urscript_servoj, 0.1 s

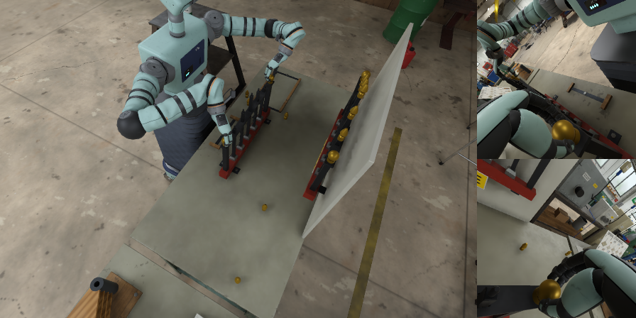R joints 81 83 -54 126 118 -130 145, 446 -301 257, 0 1 -100, 76 -65 -1, 24, tips 12 21 104, 20 58 106, 5 58 105. L joints 74 53 -37 97 149 -109 -8, 445 120 256, 0 -1 -100, 26 96 -1, 25, tips 13 -21 105, 20 -58 106, 6 -59 105. Torso joints 265. Base. Camera 744 -801 1015, -24 49 -84, 88 48 4
servoj([1.4113, 1.4562, -0.9362, 2.2047, 2.0562, -2.2704, 2.5351]) # right
rq_move(179) # right
set_thumb([0.012, 0.021, 0.104]) # right
set_index([0.020, 0.058, 0.106]) # right
set_middle([0.005, 0.058, 0.105]) # right
servoj([1.2881, 0.9279, -0.6534, 1.6939, 2.5936, -1.9108, -0.1452]) # left
rq_move(176) # left
set_thumb([0.013, -0.021, 0.105]) # left
set_index([0.020, -0.058, 0.106]) # left
set_middle([0.006, -0.059, 0.105]) # left
set_torso([0.265])
set_base([0.000, 0.000, 0.0000])

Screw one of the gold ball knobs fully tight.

servoj([1.7061, 1.3990, -1.2895, 2.1378, 2.2568, -2.4266, 2.9781]) # right
rq_move(227) # right
set_thumb([0.015, 0.038, 0.100]) # right
set_index([0.019, 0.049, 0.104]) # right
set_middle([0.005, 0.050, 0.103]) # right
servoj([1.3659, 0.8609, -0.7235, 1.5555, 2.8189, -2.1353, -0.3251]) # left
rq_move(223) # left
set_thumb([0.013, -0.037, 0.100]) # left
set_index([0.019, -0.049, 0.103]) # left
set_middle([0.006, -0.050, 0.102]) # left
set_torso([0.264])
set_base([0.000, 0.000, 0.0001])
